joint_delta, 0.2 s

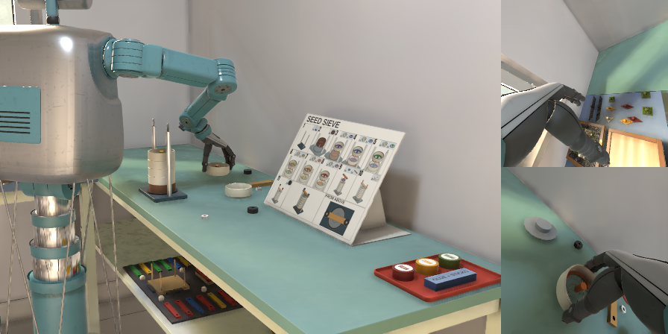R joints 84 45 -113 92 39 -69 116, 539 -328 814, 0 1 -100, 70 -71 0, 84, tips 15 -2 125, 24 97 126, 6 97 126. L joints 119 94 -95 127 79 -74 35, 410 400 1099, 0 0 -100, -100 0 0, 96, tips 15 12 123, 24 -106 124, 7 -106 125. Torso joints 319. Base. Camera -1454 -1033 1273, 94 27 -21, 28 -96 0

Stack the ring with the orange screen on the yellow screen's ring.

R528516515569514443504485t500511501i500494501m500496500 L500500500500500500499500t500500500i500500500m500500500
